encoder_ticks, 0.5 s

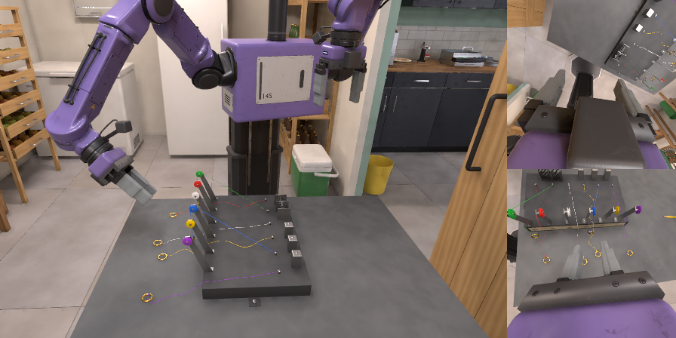R joints 144 29 -45 99 79 -85 38, 418 -473 996, 37 62 -69, 93 -29 24, 34. L joints 155 5 49 94 3 -88 77, 424 -4 1181, 0 0 -100, 0 -100 0, 94. Torso joints 787. Base. Camera 1078 -482 1376, -83 33 -45, 36 93 2
3688,2380,1533,3173,2944,1080,2485,34,3810,2100,2603,3112,2083,1051,2928,94,787,0,0,2048

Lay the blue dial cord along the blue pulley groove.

done
